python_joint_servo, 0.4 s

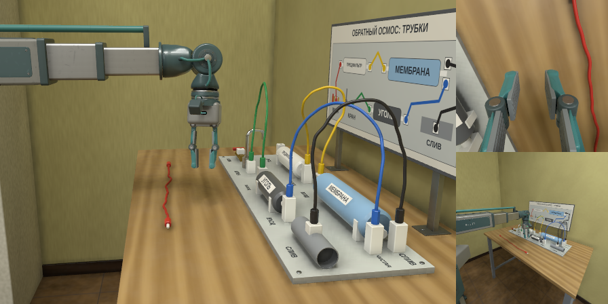R joints 47 90 93 99 -10 -93 -74, 457 -498 958, -16 -8 -98, -45 89 -1, 27. Torso joints 688. Base. Camera -339 -1092 1209, 81 54 -22, 55 -83 1
arm.servo_j([0.825, 1.577, 0.093, 0.099, -0.173, -1.621, -1.295])
arm.gripper.move(0.027)
torso.move(0.688)
base.move(0.000, 0.000, 0.000)

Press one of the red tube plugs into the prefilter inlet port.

arm.servo_j([0.762, 1.506, 0.070, 0.076, -0.496, -1.604, -1.364])
